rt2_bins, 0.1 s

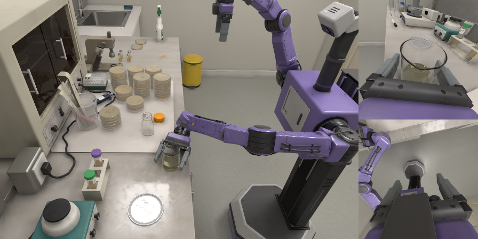R 460 -168 1309, 0 0 -100, 0 -100 0, 94. L 672 206 939, 37 89 -25, 93 -38 0, 94. Camera 677 847 1655, -5 -78 -62, -100 3 3

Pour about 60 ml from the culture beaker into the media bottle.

0 128 128 128 128 128 128 0 129 127 129 128 128 113 1
